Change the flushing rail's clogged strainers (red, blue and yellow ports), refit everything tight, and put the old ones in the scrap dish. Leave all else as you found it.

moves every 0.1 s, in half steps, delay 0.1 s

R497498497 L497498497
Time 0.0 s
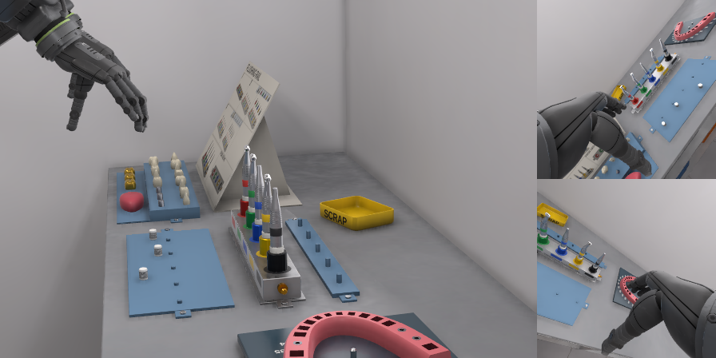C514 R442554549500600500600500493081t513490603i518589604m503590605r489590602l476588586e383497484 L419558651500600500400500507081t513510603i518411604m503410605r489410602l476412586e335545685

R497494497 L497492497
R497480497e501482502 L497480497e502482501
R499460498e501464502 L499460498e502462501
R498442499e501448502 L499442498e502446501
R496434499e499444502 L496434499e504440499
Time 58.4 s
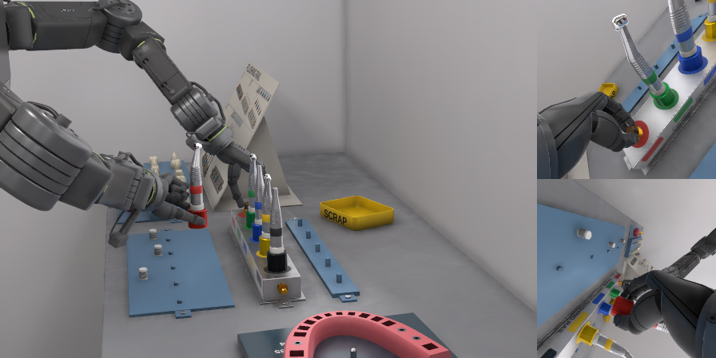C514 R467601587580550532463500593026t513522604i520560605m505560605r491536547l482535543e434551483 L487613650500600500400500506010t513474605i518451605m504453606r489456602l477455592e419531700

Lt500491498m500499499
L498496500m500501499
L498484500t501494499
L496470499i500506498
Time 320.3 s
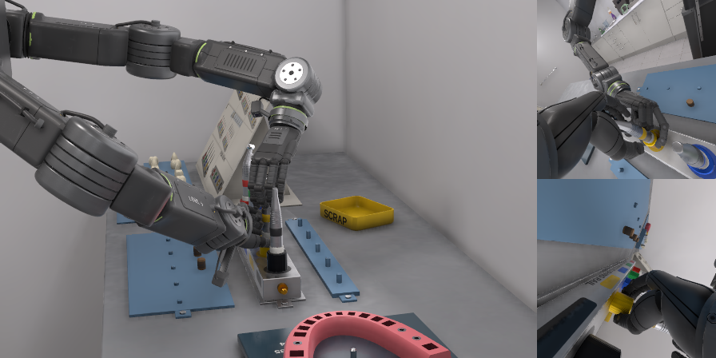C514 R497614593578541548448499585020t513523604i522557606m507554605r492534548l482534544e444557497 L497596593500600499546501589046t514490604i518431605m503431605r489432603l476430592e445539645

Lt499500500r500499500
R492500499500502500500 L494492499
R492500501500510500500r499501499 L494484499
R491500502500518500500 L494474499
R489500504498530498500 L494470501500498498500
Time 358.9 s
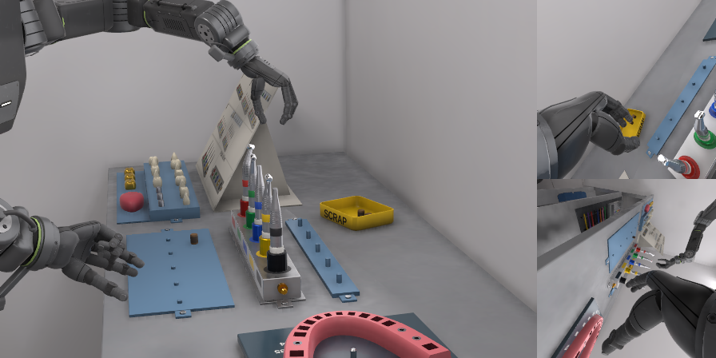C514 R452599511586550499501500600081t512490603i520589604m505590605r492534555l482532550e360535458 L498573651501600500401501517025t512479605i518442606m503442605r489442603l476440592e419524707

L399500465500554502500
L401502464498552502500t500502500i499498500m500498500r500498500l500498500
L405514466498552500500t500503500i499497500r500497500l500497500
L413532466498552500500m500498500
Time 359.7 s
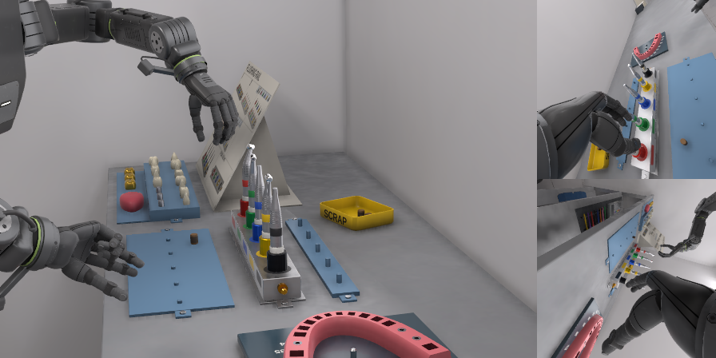C514 R452599511586550499501500600081t512490603i520589604m505590605r492534555l482532550e360535458 L469581640500600501428500569030t512482605i517439606m503440605r489439603l476438592e404529713

L466634477498544500500
L470628481500542500500
L475608484500534500500
L482582487500526500500
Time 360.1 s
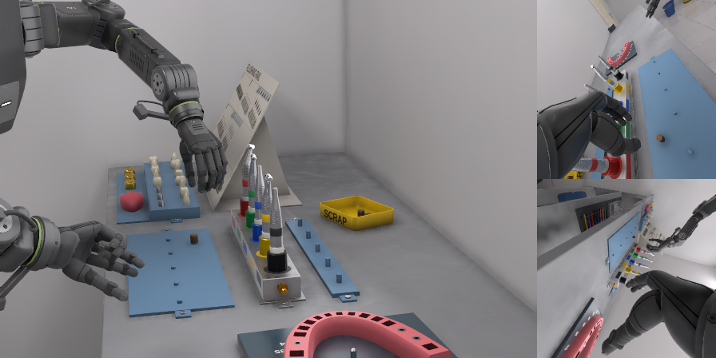C514 R452599511586550499501500600081t512490603i520589604m505590605r492534555l482532550e360535458 L463602636500600500448500585030t512482605i517439606m503440605r489439603l476437592e410531711

L486548492
hold
L496506501500502500500
hold
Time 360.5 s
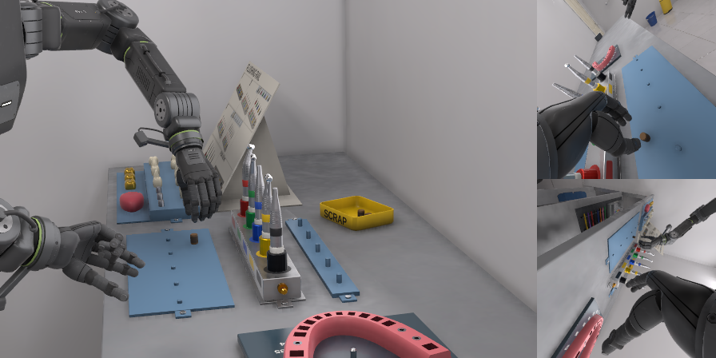C514 R452599511586550499501500600081t512490603i520589604m505590605r492534555l482532550e360535458 L461613634500600500458500591030t512482605i517439606m503440605r489439603l476437592e416532709

hold
hold
hold
hold
L498514500
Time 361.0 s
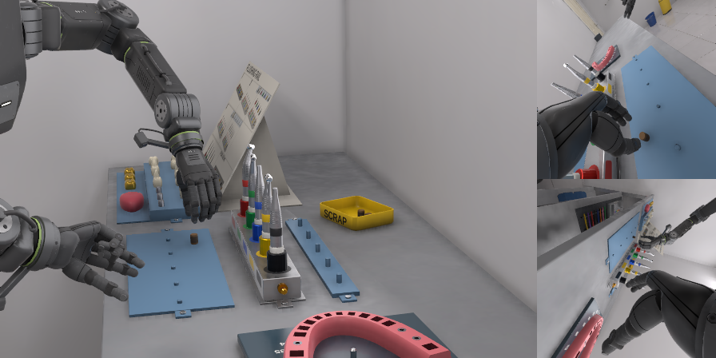C514 R452599511586550499501500600081t512490603i520589604m505590605r492534555l482532550e360535458 L461613634499600500458500591030t512482605i517439606m503440605r489439603l476437592e416532709

L496528503
L496540503
L498540502t500499500i500502500m500501500r500502500l500502500
L498538502t501494499i500505499m500502499
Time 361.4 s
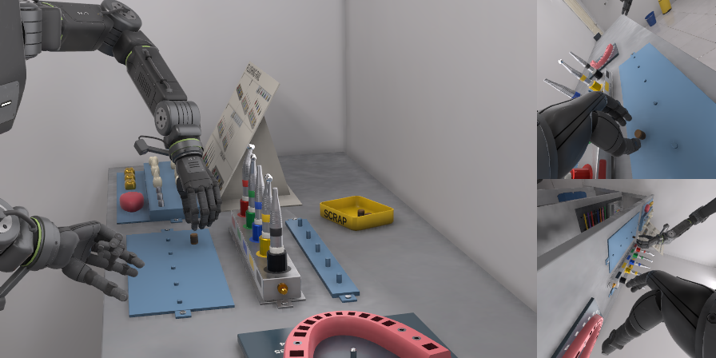C514 R452599511586550499501500600081t512490603i520589604m505590605r492534555l482532550e360535458 L461618635499600500458500591030t512482605i517439606m503440605r489439603l476437592e417533708

L498534500t500497500i500503500m500502500
L496524501t500495499i500503499
Lt500501500i500499500
hold
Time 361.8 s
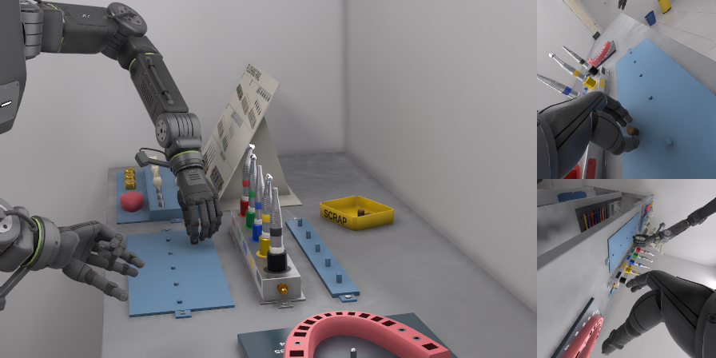C514 R452599511586550499501500600081t512490603i520589604m505590605r492534555l482532550e360535458 L461623635499600500458500591023t513478604i517443605m503441605r489441603l476439592e420535706

Lt500500501i500502501m500503500r500504500l501503500
Lt500497501i500505500m500505500r500506500l500505500
Lt500496500i500506500m500506500r500506500l500505500
Lt500495500i500507500m500506500r500506500l500505500
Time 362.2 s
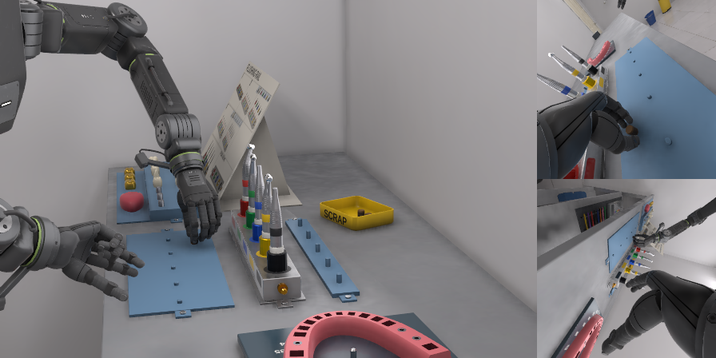C514 R452599511586550499501500600081t512490603i520589604m505590605r492534555l482532550e360535458 L461623635500600500458500591019t513477605i517446606m503445606r489445603l477443592e420535706

Lt500495500i500506500m500506500r500506500l500505500
Lt500496500i500506500m500506500r500506500l500505500
Lt500495500i500507500m500506500r500506499l500505500
Lt500500499i500502499m500506499r500506499l500505500
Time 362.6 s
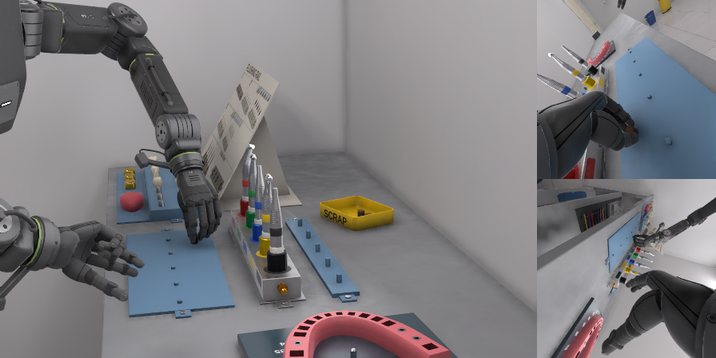C514 R452599511586550499501500600081t512490603i520589604m505590605r492534555l482532550e360535458 L461623635499600500458500591009t513473605i517451606m503452606r489452603l476449592e420535706

Lt500496499i500504498m500501499r500506500l500507500
Lt501491497i500505497m501501498l500507500
L498496500t501486496i500506498
L500474500m500502499
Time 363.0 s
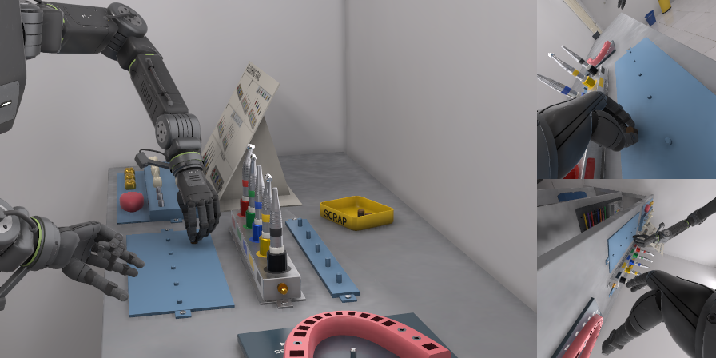C514 R452599511586550499501500600081t512490603i520589604m505590605r492534555l482532550e360535458 L461623635499600500458500591008t513473605i518453605m503453605r489459603l476456592e420535706

L500448502500498500500t501489497m500503499l501501500
L503420506500492498500t501491498i499508498m500504499
L508402511500484498500m501505498
L513384516500474500500
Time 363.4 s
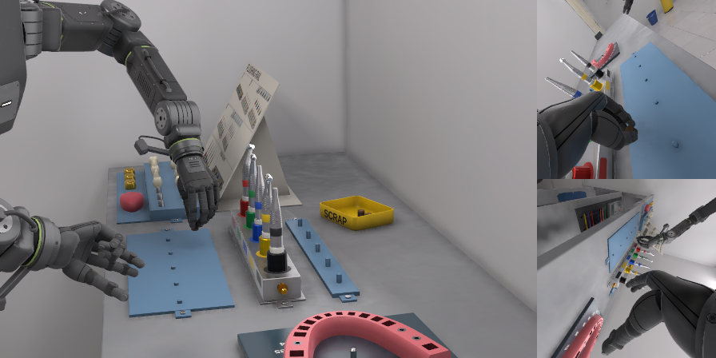C514 R452599511586550499501500600081t512490603i520589604m505590605r492534555l482532550e360535458 L461615635500600500456500590006t513471604i518453606m503452606r489459602l477458592e417533708

L518370521500466500500
L523362527500460500500
L525360528500458500500
L534368531500454500500
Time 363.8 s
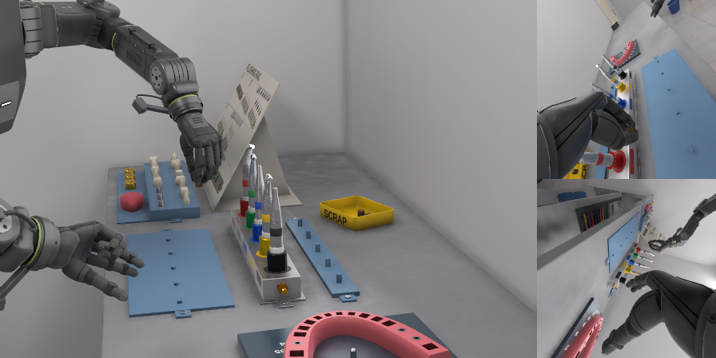C514 R452599511586550499501500600081t512490603i520589604m505590605r492534555l482532550e360535458 L465594639500600500440500580007t513472605i518453606m504453606r489459602l477458592e407530712

L542382533500452500500
L557410537500450500500
L570436539500448500500
L580464539500448500500
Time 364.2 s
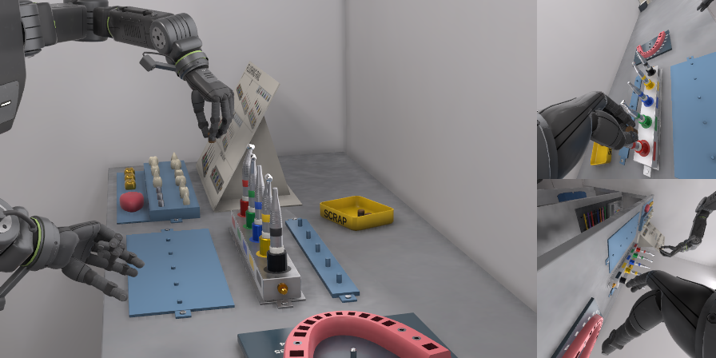C514 R452599511586550499501500600081t512490603i520589604m505590605r492534555l482532550e360535458 L472576644500600500421500561007t513472605i518453606m504453606r489459602l477458592e403528713

L588482540500448500500
L592494541500450498500
L594498541500450498500
L594500541500450498500e559488476
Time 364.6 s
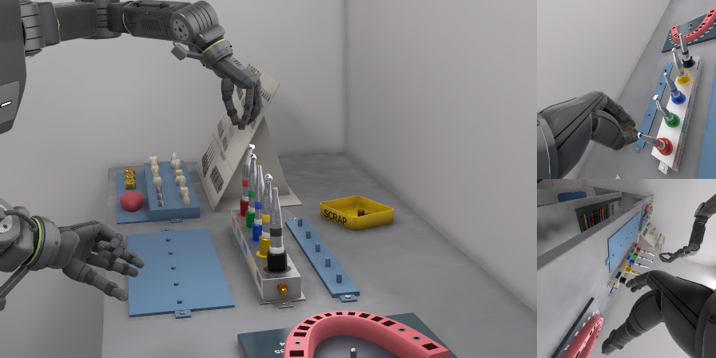C514 R452599511586550499501500600081t512490603i520589604m505590605r492534555l482532550e360535458 L487573650499600500407499536007t513472605i518453606m504453606r489459602l477458592e409527711

L594502541502448500500e562488473
L597506542502448500500t502490497m500503499e566486470
L601512544502450498500e569492466
L603532545502454498500e574496459
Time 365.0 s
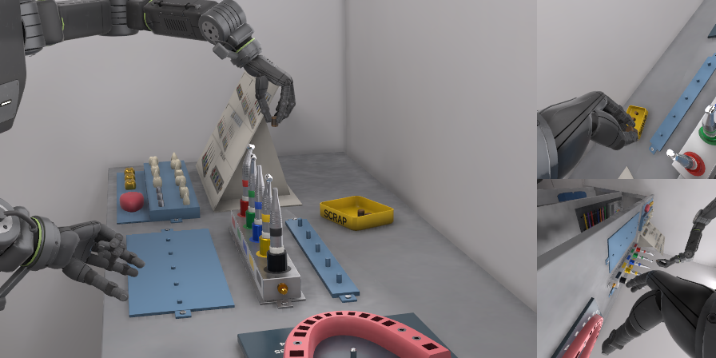C514 R452599511586550499501500600081t512490603i520589604m505590605r492534555l482532550e360534458 L503573657499600499400499508007t513472605i518453606m504452606r489459602l477458592e419525707

L605556545502460498500e575504455
L600582542502470498500e575514451
L592602539502480498500
L583616535
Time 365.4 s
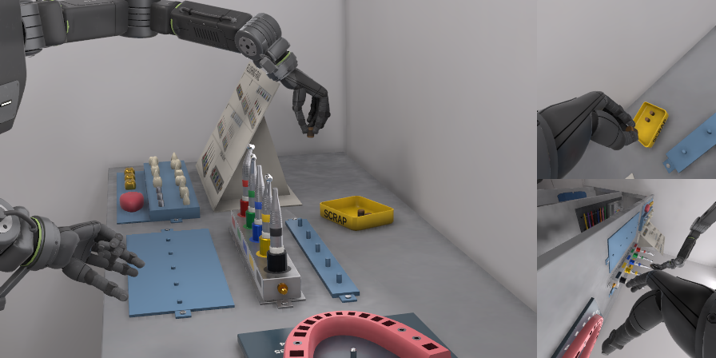C514 R452599511586550499501500600081t512490603i520589604m505590605r492534555l482532550e360534458 L520582663499600499401499487006t513472605i518453606m503452606r489459602l477458592e431525700

L574622530
L568622527502498498500
L561614524
L550596522
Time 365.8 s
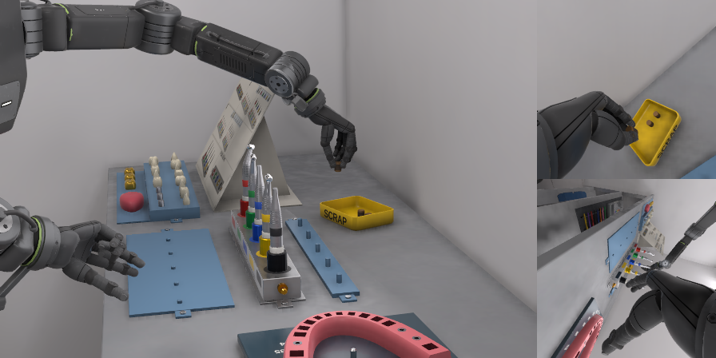C514 R452598511586550499501500600081t512490603i520589604m505590605r492534555l482532550e360534458 L533601668499600499401499483006t513472605i518453606m503452606r489459602l477458592e441532691

L537574516
L520546511
hold
hold
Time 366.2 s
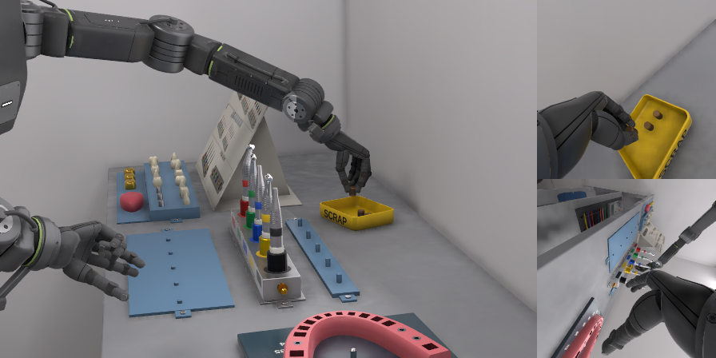C514 R452599511586550499501500600081t512490603i520589604m505590605r492534555l482532550e360534458 L539613670499600499401499483006t513472605i518453606m503452606r489459602l477458592e447540683

hold
L498500500
hold
L498508500
L498524500e509508484
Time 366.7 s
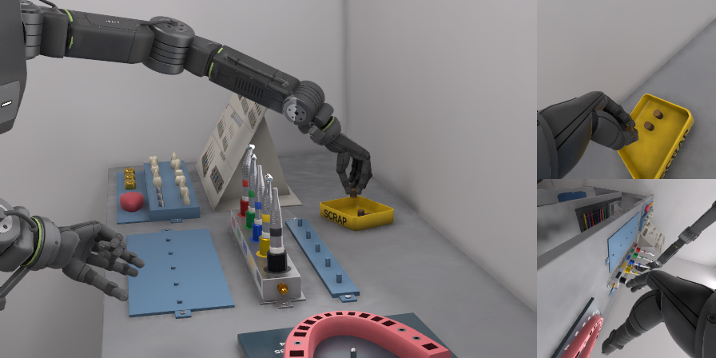C514 R452599511586550499501500600081t512490603i520589604m505590605r492534555l482532550e360534458 L539614671500600499401500483006t513472605i518453606m503452606r489459602l477458592e448541682

L496536499
L498540500
L498538500
L498536500
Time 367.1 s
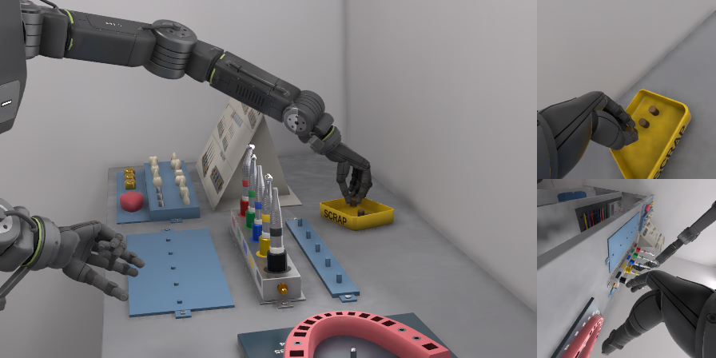C514 R452599511586550499501500600081t512490603i520589604m505590605r492534555l482532550e360534458 L539619670500600499401500483006t513472605i518453606m503452606r489459602l477458592e449542680

L496530501t501495499i500504499m500502499
Lt501500500i500501500m500501500
Lt500501500i500499500m500499500r500499500l500499500
Lt500502500i500498500m500498500r500498500l500498500
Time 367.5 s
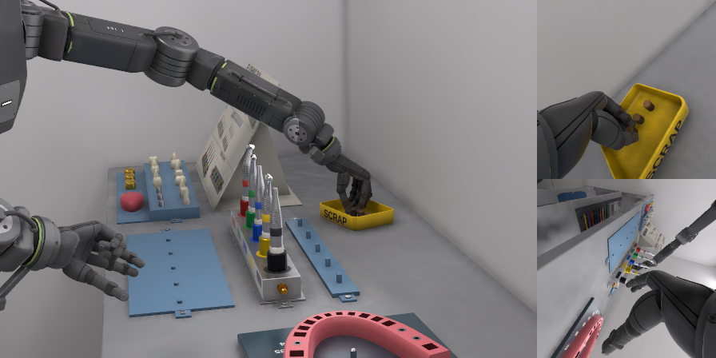C514 R452598511586550499501500600081t512490603i520589604m505590605r492534555l482532550e360534458 L539624671500600499401500483008t514473605i518453607m503452606r489459602l477458592e449546677

Lt500502500i500497500m500497500r500497500l500497500
Lt500503500i500497500m500497500r500496500l500496500
Lt500507500i499490499m500492500r500488500l500488500
Lt499505500m500492500l500486500
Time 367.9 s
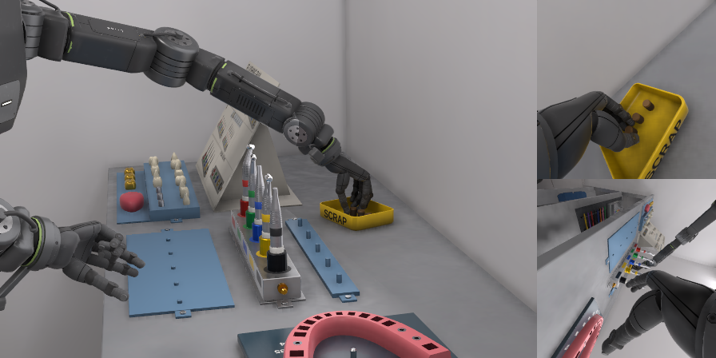C514 R452599511586550499501500600081t512490603i520589604m505590605r492534555l482532550e360534458 L539624671500600500401500483014t513476605i518450607m503449606r489456602l477454592e449546677

Lt499502499i500494499r501492499
Lr500493500l500493500
hold
Lm500500499
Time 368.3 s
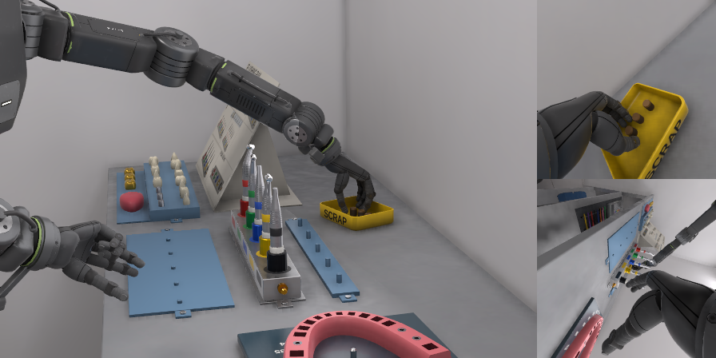C514 R452599511586550499501500600081t512490603i520589604m505590605r492534555l482532550e360534458 L539624671500600500401500483024t513479604i518442605m503442606r490444602l477441592e449546677

hold
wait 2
L498474500
L496450499
L489424498
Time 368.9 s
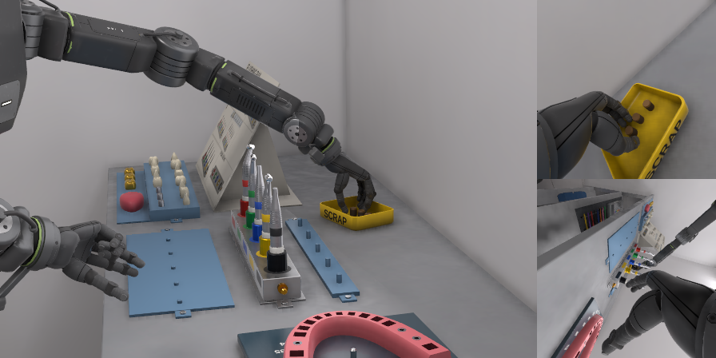C514 R452599511586550499501500600081t512490603i520589604m505590605r492534555l482532550e360534458 L539624671500600500401500483024t512479604i518442605m503442605r489442602l477440592e449545677

L479412495
L461398495
L446388491e455438567
L433380489e445438568
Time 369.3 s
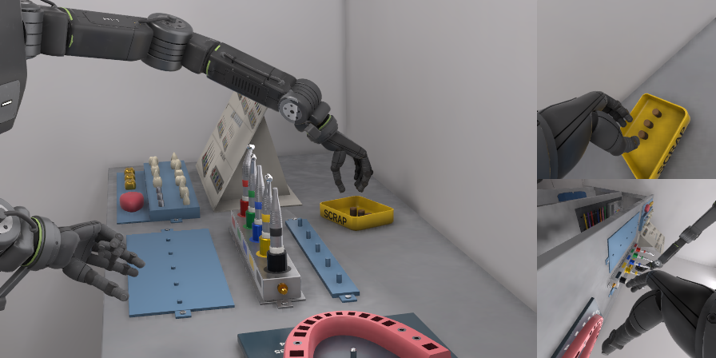C514 R452599511586550499501500600081t512490603i520589604m505590605r492534555l482532550e360534458 L537610670500600500401500483024t512479604i518442605m503442605r489442602l477440592e446538685

L427378486
L420380485
L414384484t500504500i500497500m500497500r500497500l500497500
L406392484t500509500i500491500m500491500r500491500l500491500
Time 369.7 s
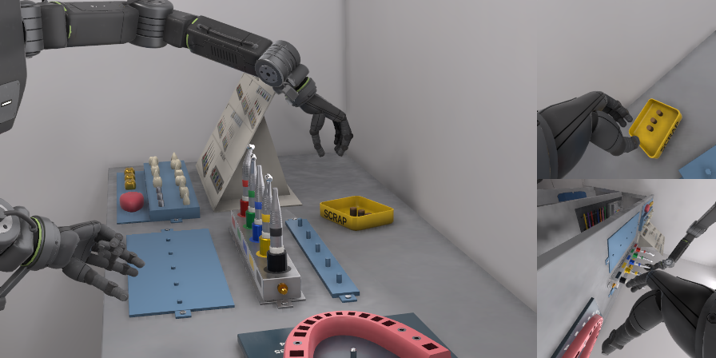C514 R452598511586550499501500600081t512490603i520589604m505590605r492534555l482532550e360534458 L526591668501600500401501483024t512479604i518442605m503442605r489442602l477440592e436529696

L395402481t500514500i500486500m500486500r500488500l500486500
L383418479t500517500i500483500m500483500r500483500l500487499
L374432477t500518500i500482500m500483500r500483500l500488497
L372448477t500519499i500483499m500482500r500484500l501490496
